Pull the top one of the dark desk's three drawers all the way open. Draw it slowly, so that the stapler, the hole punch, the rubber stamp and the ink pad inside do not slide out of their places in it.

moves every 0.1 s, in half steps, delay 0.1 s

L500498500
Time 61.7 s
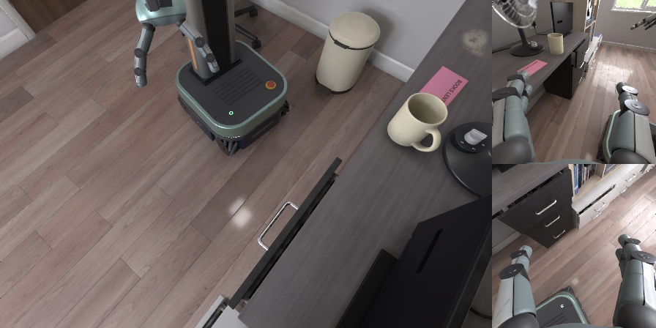C566 R466610352516573434402502479126t500425646i512574647m488574647e390553432 L600609441470530410405502532126t500575645i512426647m488426647e568558545

R500504500 L500504500
R498516500e500516500 L498516500e500518500
R498532500e498532498 L498532500e500534502
R498546500e500546502 L500546500e500546498
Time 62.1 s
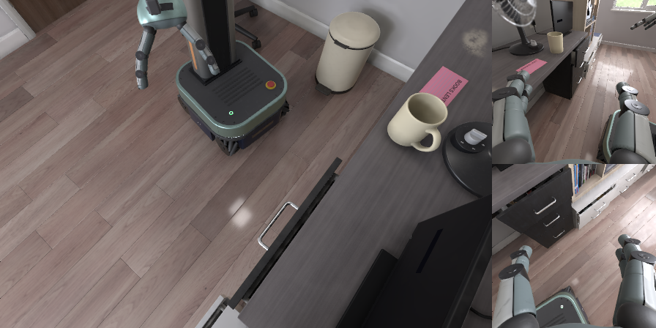C566 R466612352516573434402502479126t500425646i512574647m488574647e390554432 L600612441469530410405502533126t500575645i512426647m488426647e567560545

R500550500e505548507 L500550500e497548494
R500548500e505546505 L500548500e497546496
R498544500e500544502 L498544500e500544498
R500538500e498540498 L498538500e500540502
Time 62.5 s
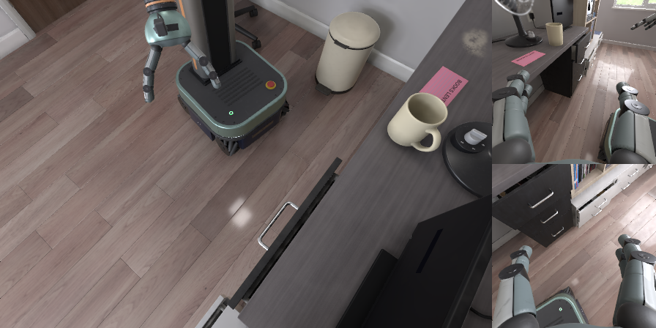C566 R466623352516573434402502479126t500425646i512574647m488574647e391564433 L600622440470530409405502532126t500575645i512426647m488426647e567570544

R500540502e500540500 L498538500e500540502
R500538500e498540498 L500536500e502540502
R498528500e492536489 L500528500e505534507
R498512500e492520489 Le506518509
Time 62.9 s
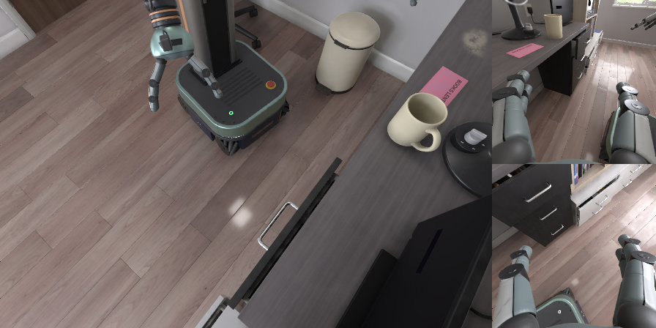C566 R466631352516573434402502479126t500425646i512574647m488574647e391573433 L600630440470530410405502532126t500575645i512426647m488426647e567579544

hold
hold
hold
R500500500
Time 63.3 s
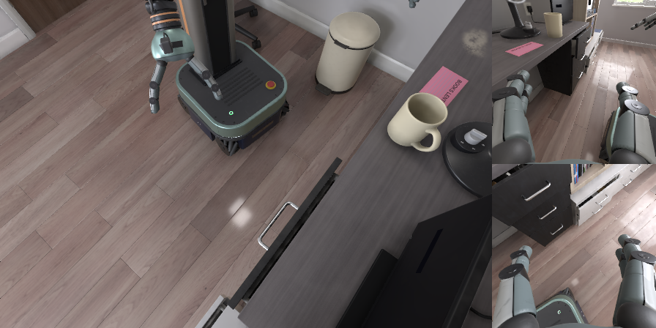C566 R466632352516573434402502479126t500425646i512574647m488574647e390575432 L600631440470530410405502532126t500575645i512426647m488426647e568581545

Rt500504500i500496500m500496500
R502500498498496502500t500512500i500488500m500488500
R505500493499492504500
R508500489497486509500t500510499i500489499m500489499
R514500484496480513500t500507499i500490499m500490499
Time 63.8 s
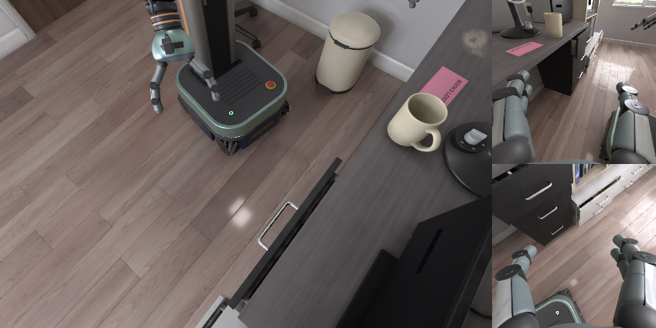C566 R466632351517573434403501476112t500435646i512564647m488564647e390576431 L600631440470530410405502532126t500575645i512426647m488426647e568581545

R519502479495474517500t500506500i500489500m500489500
R520502472495470519500t500506500i500488500m500488500
R523502470495470519500t500506500i500487500m500487500
R527502465493470519500t500507500i500488500m500488500
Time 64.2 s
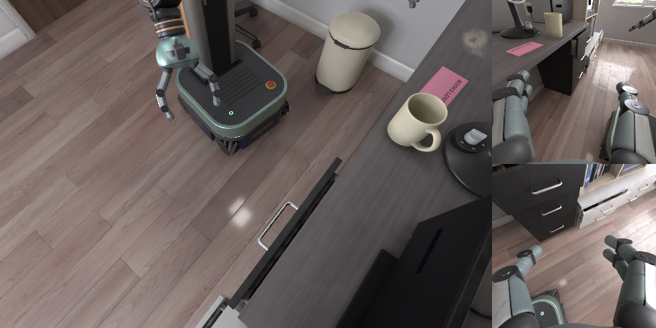C566 R470633347520573435409489459092t500442646i512552647m488552647e392578427 L600631440470530410405502532126t500575645i512426647m488426647e568581545

R531502465493470519500t500508500i500488500m500488500
R531504465493470519500t500509500i500488500m500488500
R530504463495470519500t500509500i500488500m500488500
R528504463495470519500t500509500i500488500m500488500
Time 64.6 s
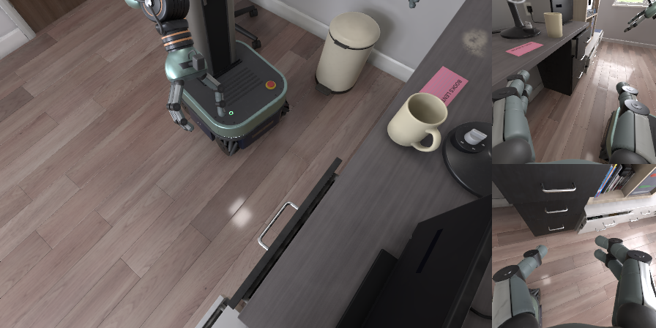C566 R477633339524573436424474441070t500451646i512538647m488538647e398583422 L600631440470530410405502532126t500575645i512426647m488426647e568581545

R528504463493468519500t500509500i500488500m500488500
R531504465493468519500t500512500i500489500m500489500
R531504465495470519500t500512500i500495500m500495500
R530504463495470519500t500512500i500495500m500495500
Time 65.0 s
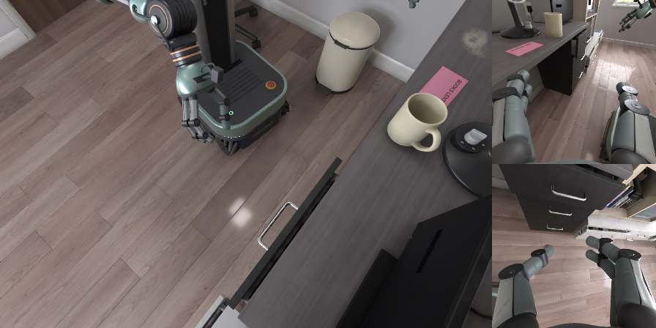C566 R483635331528574439443461427045t500462646i512524647m488524647e404588416 L600631440470530410405502532126t500575645i512426647m488426647e568581545

R529506465493470519500t500512500
R529506465493470519500t500503499i500497499m500497499
R529506465493470519500t500511496i500490497m500490497
R528506463493468519500t500502500i500499500m500499500
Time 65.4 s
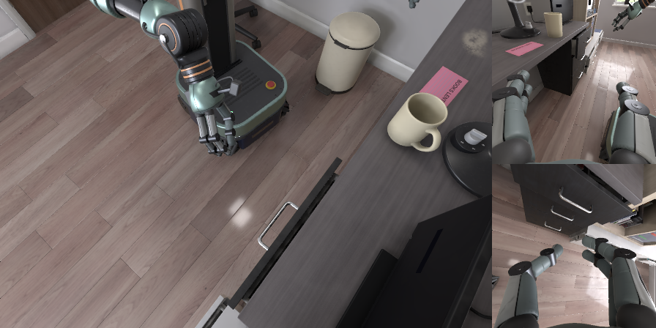C566 R490636323530576442467451419027t500475646i512520647m488520647e413592410 L600631440470530410405502532126t500575645i512426647m488426647e568581545

R528508463495468519500t500511497i500494498m500494498
R529510465495470519500t500499502i500504502m500504502
R529510465493470519500t500503500i500499500m500499500
R527512465493470519500t500497502i500505501m500505501
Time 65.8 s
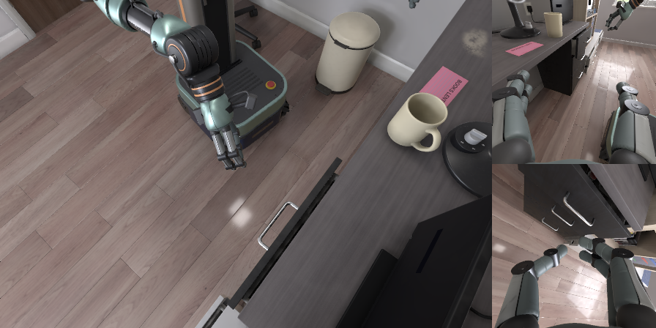C566 R497639315532578446493445417015t500482643i512515645m488515645e422594404 L600631440470530410405502532126t500575645i512426647m488426647e568581545

R527512467493470519500i500503501m500503501
R525514468493470519500
R525516468493470519500
R523516470495470519500
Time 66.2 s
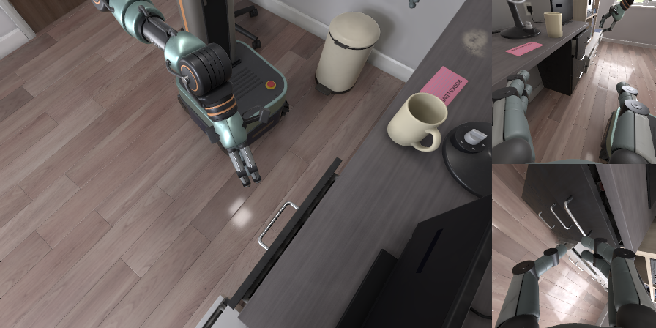C566 R503642308532580449520442421022t500480645i512519647m488519647e432595398 L600631440470530410405502532126t500575645i512426647m488426647e568581545

R522516472495470519500
R518518475493470519500
R515518479493470519500
R512516484495472517500
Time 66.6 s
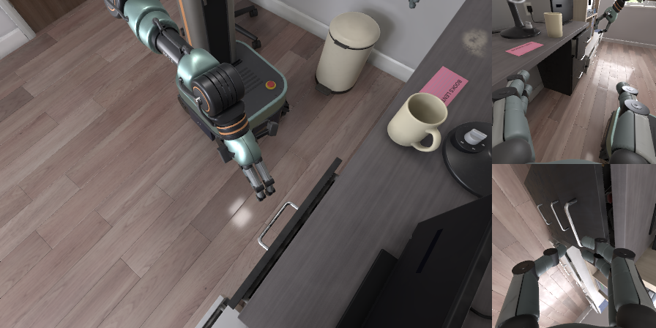C566 R508646302532582453545443431022t500480645i512519647m488519647e441595393 L600631440470530410405502532126t500575645i512426647m488426647e568581545

R510514486494476515500
R506512489496480513500
R503508493497486509500
R500506498499492506500
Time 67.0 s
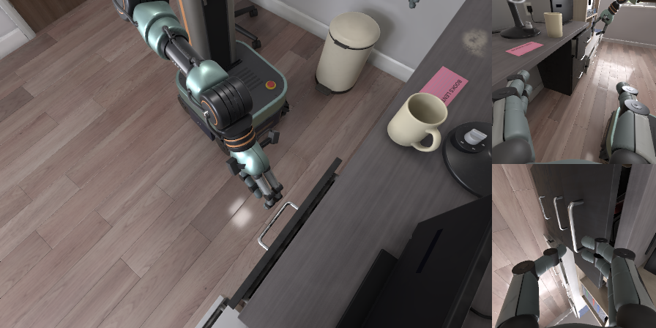C566 R510649298530584455563447443023t500480645i512519647m488519647e446594389 L600631440470530410405502532126t500575645i512426647m488426647e568581545

hold
R500498500
hold
hold
hold
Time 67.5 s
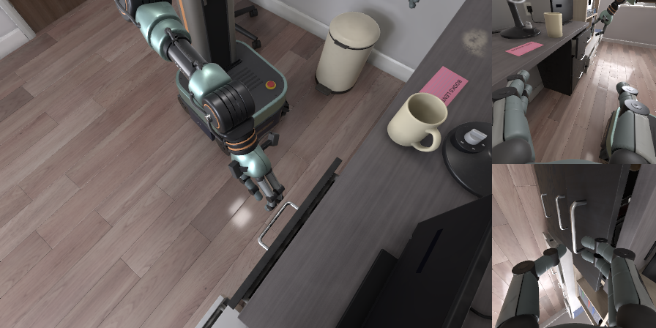C566 R510650298529585456566449445023t500480645i512519647m488519647e448593389 L600631440470530410405502532126t500575645i512426647m488426647e568581545

hold
hold
R496496503
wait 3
R501506496
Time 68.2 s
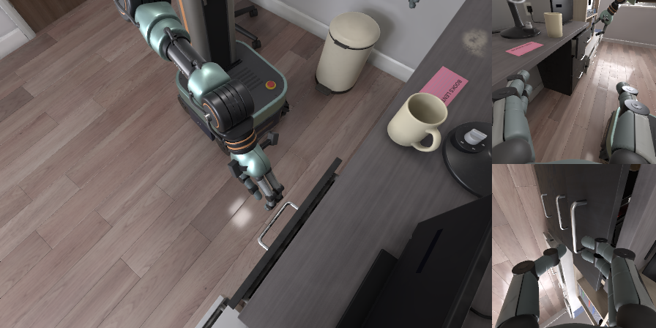C566 R510650298529585456566449445023t500480645i512519647m488519647e447593389 L600631440470530410405502532126t500575645i512426647m488426647e568581545

R505514493
R508524489
R510534484
R511536482
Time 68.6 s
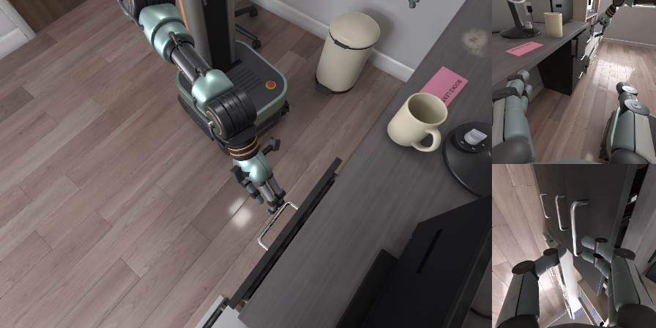C566 R511654296529585456566449445023t500480645i512519647m488519647e450593388 L600631440470530410405502532126t500575645i512426647m488426647e568581545

R511538482
R512534484
R512530486
R510526486
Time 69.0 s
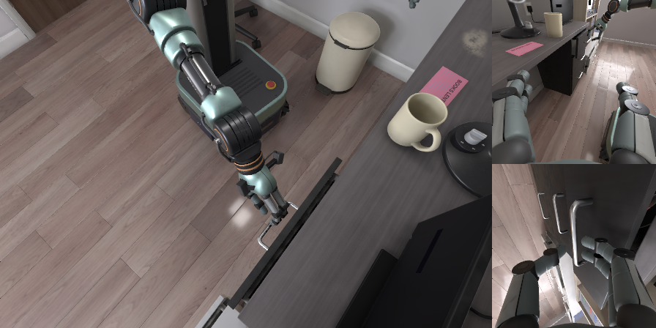C566 R514663292529585456566449445023t500480645i512519647m488519647e456590384 L600631440470530410405502532126t500575645i512426647m488426647e568581545

R506520489t500504500i500495500m500495500
R503514493t500505500i500494500m500494500
R501508496
Rt500505500i500494500m500494500
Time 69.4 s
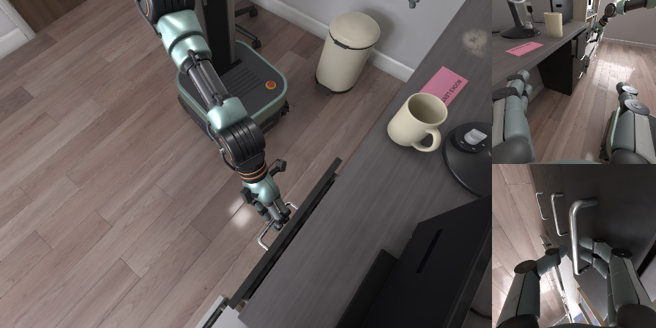C566 R516667290529585456566449445015t500483645i512515647m488515647e461587380 L600631440470530410405502532126t500575645i512426647m488426647e568581545

Rt500505500i500494500m500494500
Ri500494500m500494500
Rt500505500i500494499m500499499
Rt500501500i500496499m500497499
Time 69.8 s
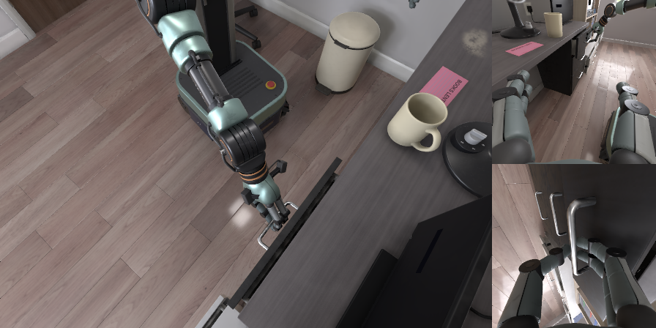C566 R516667290530585456566449446006t500488645i512510647m488511648e462587379 L600631440470530410405502532126t500575645i512426647m488426647e568581545

Rt500510495i500492496m500490495
Rt500520489i500484492m500481492
R496500503t500527483i500478488m500476488
hold
Rt500525485i500481490 L498498502
